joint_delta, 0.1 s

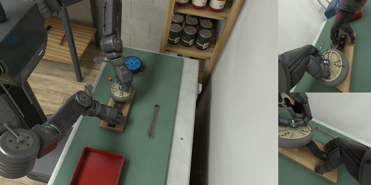R joints 94 40 -122 126 -154 54 -58, 455 -53 47, 1 37 -93, 100 0 1, 65, tips 12 0 104, 17 78 106, 3 78 105, -11 79 101, -24 80 90. L joints 111 37 -127 120 57 -36 61, 469 59 97, 0 1 -100, -75 66 0, 7, tips 14 -25 91, 15 -54 91, 5 -36 62, -8 -34 55, -18 -33 50. Torso joints 724. Base. Camera 636 -547 886, -9 60 -79, 98 21 5

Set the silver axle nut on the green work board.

R496499499493508489499499t500500500i500500499m500499500r498497501l500500500 L495509507491535519434496t500500500i501504500m500500499r500500500l501500499 B500500500
